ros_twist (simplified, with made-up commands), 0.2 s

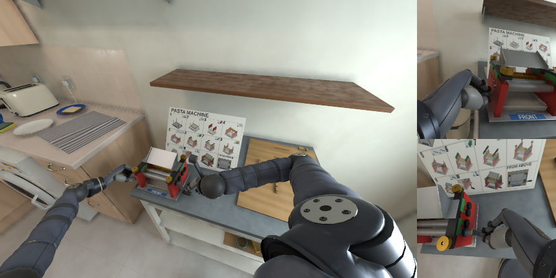R 451 -160 77, 43 57 -70, 40 -81 -42, 0, tips 13 41 124, 24 47 125, 6 52 125, -10 42 61, -22 40 55. L 655 6 50, -27 -75 -61, -76 55 -34, 0, tips 15 -42 124, 24 -50 125, 6 -50 125, -10 -41 60, -21 -40 55. Base. Head -33 39. Camera 122 -47 616, 65 -43 -63, -55 -84 0

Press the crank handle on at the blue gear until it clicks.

right_twist: {linear: {x: 0.022, y: -0.043, z: -0.003}, angular: {x: -0.10, y: 0.20, z: 0.07}}
right_gripper: {position: 0.010}
right_thumb: {thumb_x: -0.003, thumb_y: -0.070, thumb_z: 0.011}
right_index: {index_x: 0.007, index_y: 0.064, index_z: 0.010}
right_middle: {middle_x: 0.001, middle_y: 0.060, middle_z: 0.004}
right_ring: {ring_x: 0.001, ring_y: -0.008, ring_z: 0.010}
right_little: {little_x: 0.000, little_y: 0.000, little_z: 0.000}
left_twist: {linear: {x: 0.017, y: 0.044, z: 0.028}, angular: {x: 0.13, y: -0.08, z: 0.00}}
left_gripper: {position: 0.010}
left_thumb: {thumb_x: -0.002, thumb_y: 0.069, thumb_z: 0.008}
left_index: {index_x: 0.010, index_y: -0.065, index_z: 0.008}
left_middle: {middle_x: 0.002, middle_y: -0.071, middle_z: 0.008}
left_ring: {ring_x: -0.002, ring_y: 0.004, ring_z: 0.015}
left_little: {little_x: -0.001, little_y: 0.000, little_z: 0.010}
cmd_vel: {linear: {x: 0.000, y: 0.000}, angular: {z: 0.00}}
head: {pan: 0.00, tilt: 0.00}
